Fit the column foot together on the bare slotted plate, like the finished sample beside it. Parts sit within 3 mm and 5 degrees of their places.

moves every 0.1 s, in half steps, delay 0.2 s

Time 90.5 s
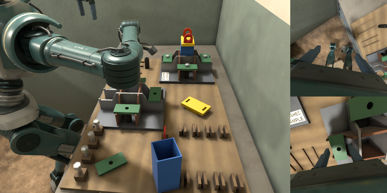C537 R485612435500600501488501401059e484556360 L426567518499600500566500425110e360528553

R500478500 L497478478500506500500
hold
L500500500500502500500
L500500500
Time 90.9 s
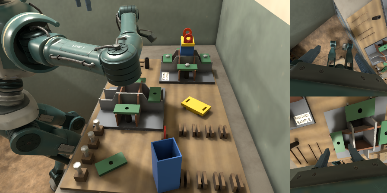C537 R485601435500600501488501401059e484554360 L425556510499600500560500420110e363521549

hold
R500500500 B500500499
B501504491
B502511476
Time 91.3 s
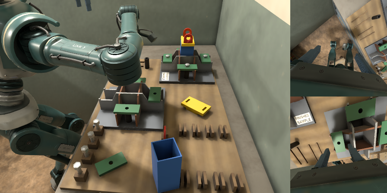C537 R485601435500600501488501401059e484554360 L425556510499600500559500419110e363521549

B503519459
B504525446
B506530437
B507532432
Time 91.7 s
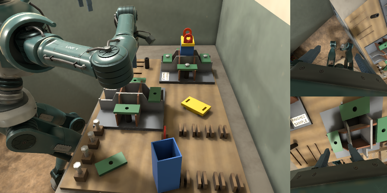C537 R482601430500600501480501402059e472554354 L428556510499600500552500415110e372521555

B506531433
B505527439
B504522450
B503516464
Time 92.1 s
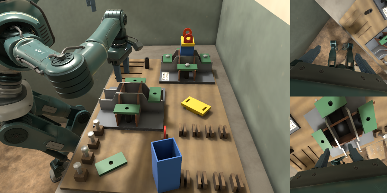C537 R473601421500600501463501407059e453554348 L435556509499600500536500407110e385521562

B502508482
hold
hold
hold
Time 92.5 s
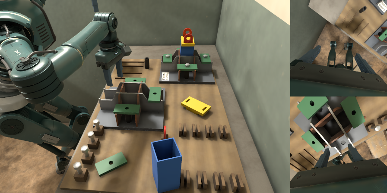C537 R467601416500600501453501412059e439554346 L439556507499600500526500403110e396521566

hold
hold
R500498502
R504492511500502500500
